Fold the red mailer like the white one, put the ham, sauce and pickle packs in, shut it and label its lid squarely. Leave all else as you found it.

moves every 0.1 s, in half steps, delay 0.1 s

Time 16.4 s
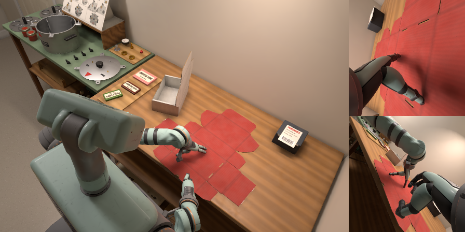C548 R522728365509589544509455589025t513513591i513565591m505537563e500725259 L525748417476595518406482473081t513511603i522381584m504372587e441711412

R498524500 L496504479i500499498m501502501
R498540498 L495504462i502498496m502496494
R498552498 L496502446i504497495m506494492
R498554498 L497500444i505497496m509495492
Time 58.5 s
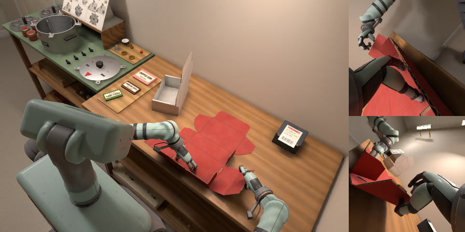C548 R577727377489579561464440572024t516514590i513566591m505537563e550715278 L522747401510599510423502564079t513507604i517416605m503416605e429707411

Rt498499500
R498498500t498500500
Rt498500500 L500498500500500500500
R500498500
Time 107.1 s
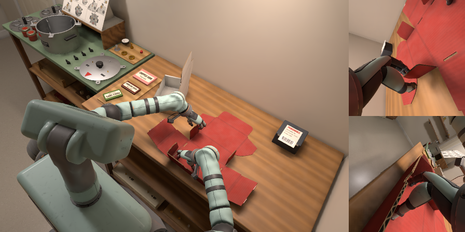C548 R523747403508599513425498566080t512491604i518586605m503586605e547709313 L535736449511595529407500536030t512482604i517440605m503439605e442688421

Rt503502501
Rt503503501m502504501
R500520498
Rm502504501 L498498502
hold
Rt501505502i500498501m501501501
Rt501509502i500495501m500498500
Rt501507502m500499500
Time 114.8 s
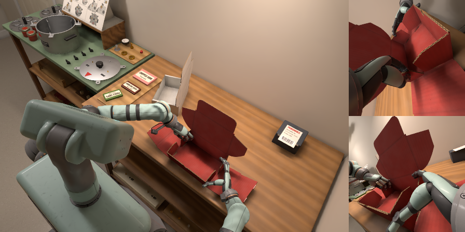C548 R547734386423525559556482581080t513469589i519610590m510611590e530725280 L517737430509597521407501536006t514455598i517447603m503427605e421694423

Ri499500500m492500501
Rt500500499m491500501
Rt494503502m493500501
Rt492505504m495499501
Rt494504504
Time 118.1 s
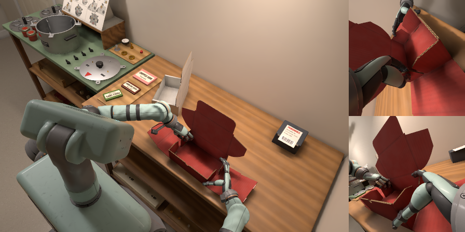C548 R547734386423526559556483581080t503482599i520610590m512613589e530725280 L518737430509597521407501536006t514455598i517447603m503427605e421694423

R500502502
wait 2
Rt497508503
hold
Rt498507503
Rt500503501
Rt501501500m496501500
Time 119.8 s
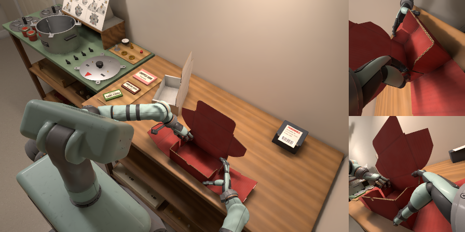C548 R547735386424526559556482581080t503486601i521610589m512614589e530725280 L517737430509597521407501536008t513457598i517446604m503427605e421694423

L500484500t501501500i500498500m500497500
L498466500t501502500i500498500m500496500
L494442499t500519504i500489501m500492500
L484430501t499533505i500483501m500487500
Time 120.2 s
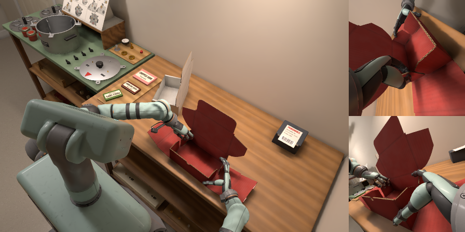C548 R547735386424526559556482581080t503486601i521611589m513615588e530725280 L517734430508597521407500536012t514459599i517443604m503424605e421692424

L459446521495502503500t499530505i500486501m500491500
L433472542489504504500t499520502m500496500
L416494553487506506500t500510501m500502500
Rt499503501 L414506556489506506500i501499500m500504500
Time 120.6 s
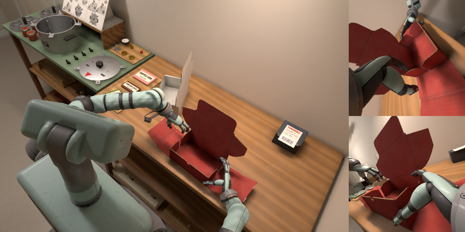C548 R547735386424526559556482581080t503486601i521610589m513615588e530725280 L508723435507598517407500538056t513490604i517427605m503413605e413685428

Rt498504501 L414510556489504506500m500504500
Rt498505501m496499501 L414510556487504506500t500501500m500504500
Rt499504501 L414510554487506506500m500504500
L418514553489506506500m500505500
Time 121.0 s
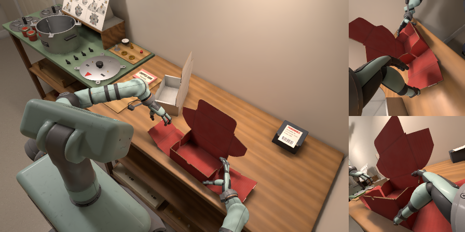C548 R547735386424526559556482581080t502488601i521610590m513615588e530725280 L486725449504600506409501542059t513494605i518427605m503418605e398681428

Rt500501501 L435536542491504506500m500505500
L456554528495502505500m500505500
L479560512m500504500
L498554500500500502500
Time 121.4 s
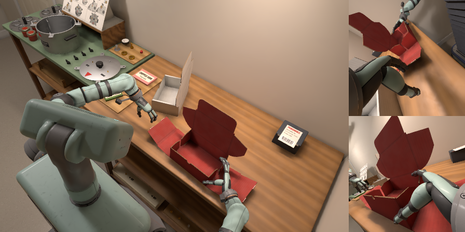C548 R547735387424526559556482581080t503489602i521610590m513616587e530725280 L473733456501600500410501544057t513495605i518427605m503424605e396682426

Rt499502501 L503532494
Rt499504501
Rt498505501
Rm497499501
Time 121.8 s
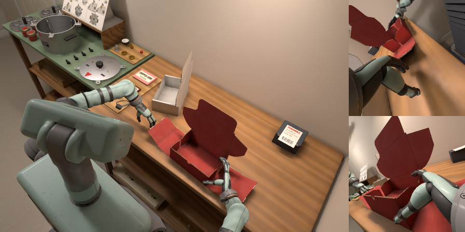C548 R547735387424526559556482581080t502489602i521610590m513616587e530725280 L473741456500600500410500544056t513495605i518427605m503426605e398686425

Rt499503501
hold
L502496498
L504496499
hold
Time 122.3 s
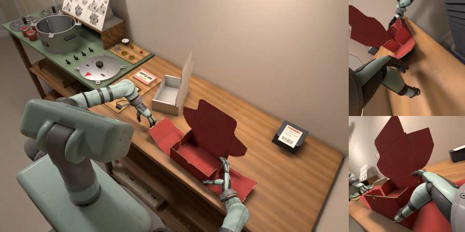C548 R547735387424526559556482581080t502490602i521610590m514616587e530725280 L473741456500600500410500544056t513495605i518427605m503426605e398686425

hold
L500496498
hold
L509496498
L522494494500502500500
L524490492500504500500
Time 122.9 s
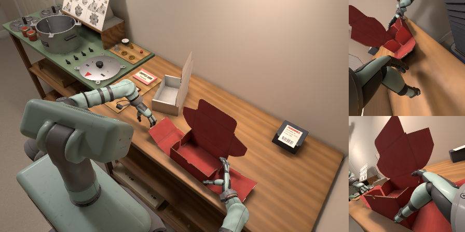C548 R547735387424526559556482581080t502490602i521610590m514616587e530725280 L475741456500600500411500545056t513495605i518427605m503426605e399686426

L516488493498502498500
L510484492497500495500
L513474488497500493500
L520460481496504491500
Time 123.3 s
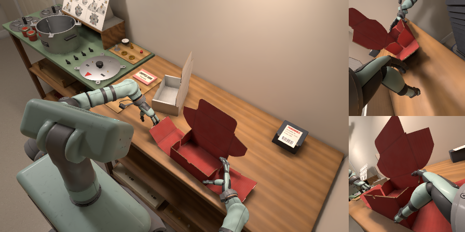C548 R547735387424526559556482581080t502490602i521610590m514616587e530725280 L478738455503600498411503546055t513495605i518427605m503427605e400686426

L529450477492508486500m500498500
L536448472491512484500
L541450467491512484500
L546456464489512484500
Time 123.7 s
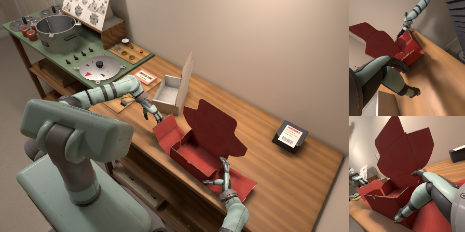C548 R547735387424526559556482581080t502490602i521610590m514616587e530725280 L485728449513599492415515551055t513495605i518427605m503426605e402685427

L548462463489512484500
L551470459489512484500
L554476455489512486500
L563478451487512483500
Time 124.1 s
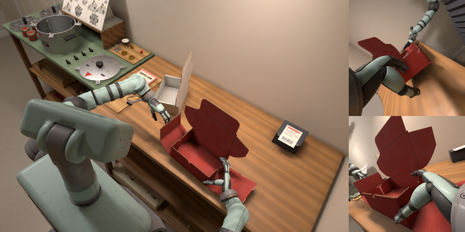C548 R547735386424526559556482581080t502490602i521610590m514616587e530725280 L496720441524595483423530557055t513495605i518427605m503426605e409687427

L580476444483510480500
L577484448485508481500
L553504457487504483500
L535518468490500488500m500501500
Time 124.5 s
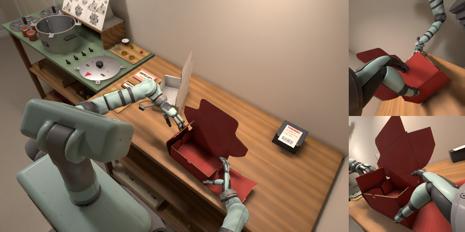C548 R547735387424526559556482581080t502490602i521610590m514616587e530725280 L511717430534590471432544558055t513495605i518427605m503426605e419691425

L525528474495498493500
L521532478500500500500i499499501
Rt499504501 L520532483505500505500
Rt498505501 L515532487510500512500
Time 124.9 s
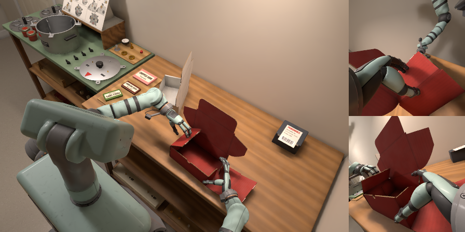C548 R547735387424526559556482581080t502491602i521610590m514616587e530725280 L518723424538587467434550556056t513495605i518426605m503426605e425697420

L510528490517500520500
Rt499504501 L508526491522500525500i500501500
L505524493523500527500
L503516496519500520500t500499500i501498500
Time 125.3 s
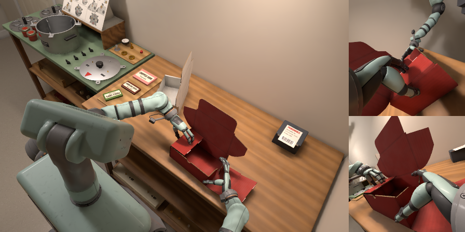C548 R547735386423526559556483581080t502492602i521610590m514616587e530725280 L520730422524595479428532562056t513495605i517426606m503427605e428694422

L502506498508500510500t500501500i501500500
hold
L500498500m500499501
hold
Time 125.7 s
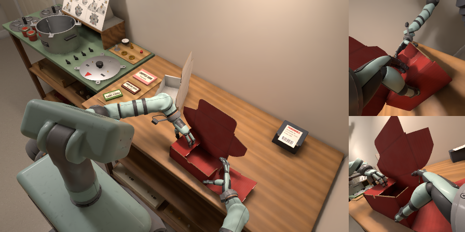C548 R547735386424526559556483581080t502492602i521610590m514616587e530725280 L520732422517597485426523563056t513495605i518426606m503427605e429693422

L504504503502500500500t500496500i500503500
L509514506504502503500
L509520506503502505500t500496500i500498500
L501524504503500505500t500495500i499502500m500502500
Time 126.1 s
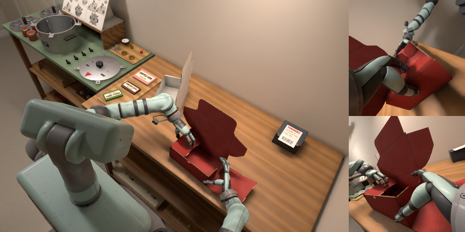C548 R547735386424526559556483581080t502492602i521610590m514616587e530725280 L521733423517598486426522564054t513493605i518427606m503425606e431693422

L497524504505500505500t500494500i499503500
L495524503505500505500i500505500m500503500
L495522503505500505500t500495499i500505499m500504499
L497520504505500505500t500495499
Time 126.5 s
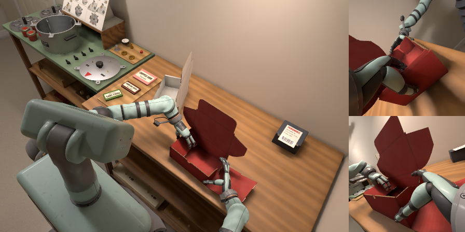C548 R547735386424526559556483581080t502492602i521610590m514616587e530725280 L521739424513599489426517565049t513489605i518429606m503427606e432693421

L497518504505500505500t500495500i500504500m500504500
L495516503507500507500t500495500i500505500m500504500
L495510503507500507500t500494500i500506500m500504500
L495506505507500507500t500493499i500506500m500505500
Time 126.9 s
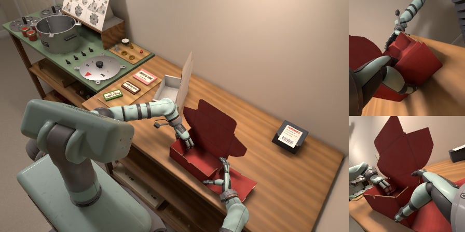C548 R547735386423526559556483581080t502492602i521610590m514616587e530725280 L520743425508599493425511565039t513484604i518433605m503432605e433694421

L493504505508500510500t500492498i500507499m500505499
L493502505508500510500t501492498i500508499m500506499
L493502507508500510500t501492499i500509499m500506499
L491500506509500508500t501493499i500509499m500506499
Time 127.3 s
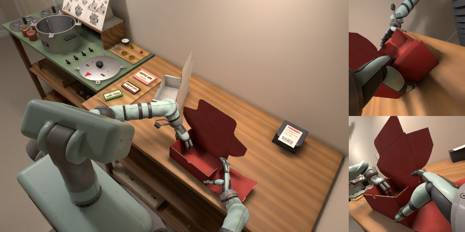C548 R547735386423526559556483581080t502492603i521610590m514616587e530725280 L519745426501600499425501566027t513476603i518437605m503436605e434692422

L491498506507500505500t500493498i500510498m500507499
L493496505503500505500t500492498i499511498m500507499
Lt500491498i499512498m500507499
L498496500502500502500t501491498i500512498m500507499
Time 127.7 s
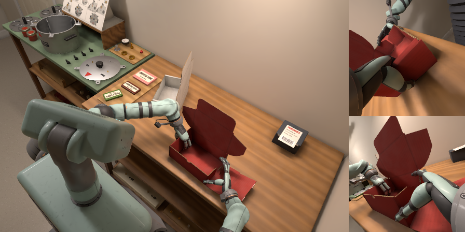C548 R547735387423526559556483581080t501493603i521610590m514616587e530725280 L517745427497600503425496566021t513473602i518440605m503439605e434691422

L498496500t501489497i500512497m500507498
Lt501487496i500513497m501508498
L498496500t501486495i499514496m501508497
Lt501485495i499514496m501509498
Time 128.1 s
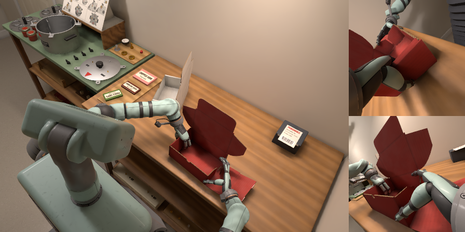C548 R547735387423526559556483581080t501493603i521610590m514616587e530725280 L517745427496600504425494566016t513471603i518443605m503442605e434690423

Lt502484494i499515495
Lt502483493i500515495m500508497
Lt502482493i500516495m500509497
Lt502481492
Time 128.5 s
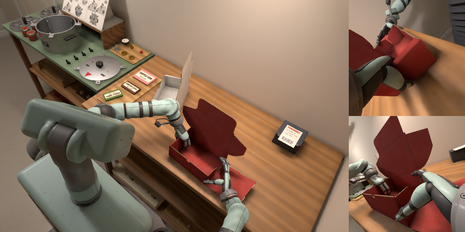C548 R547735387423526559556483581080t501493603i521610590m514616587e530725280 L517744427496600504425494566013t513470603i517445605m504444605e434690423

Lt502480492i499516495m500509497
L498498498t502478491i499517494m500509497
Lt503477490i500518493m500510496
hold
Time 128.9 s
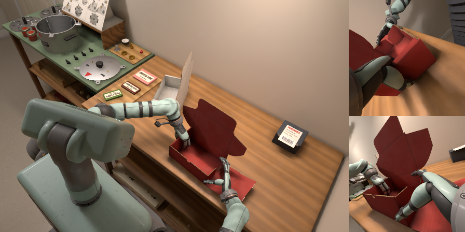C548 R547735387423526559556483581080t501493603i521610590m514616586e530725280 L517745427496600503425495566011t513469603i517446605m504445605e434690423

Lt503476489i500519493m500510496
hold
Lt503475487i498519492m500510496
Lt503474486i498519491
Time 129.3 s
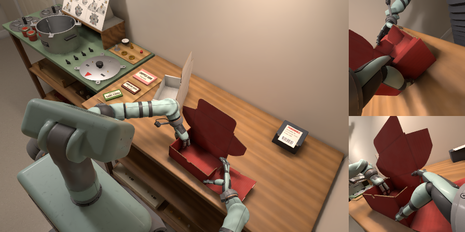C548 R547735387423526559556483581080t501493603i521610590m514616586e530725280 L517745428496600503425495566009t513469603i519448605m503447605e434690423

hold
L498496498497500495500
L496494499490500488500
L495494503487500485500
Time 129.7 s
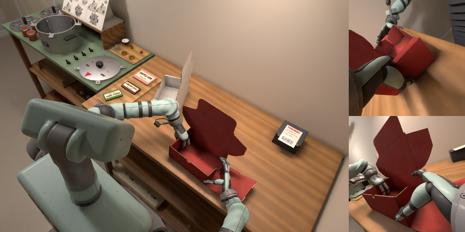C548 R547735387423526559556483581080t501493603i521610590m514616586e530725280 L516744428498600501425498566006t514467602i521449605m503448604e432692422

Lt503475487i496519491m501509496
L498496500498500498500
L498494498503500505500
L500496498508500510500
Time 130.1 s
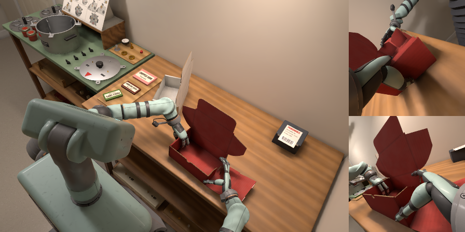C548 R547735387423526559556483581080t501493603i521610590m514616586e530725280 L516744428503600498425504566006t514468602i520449604m503448604e432692422

L500498498512500513500
L503498496512500513500
L503498496507500507500
hold
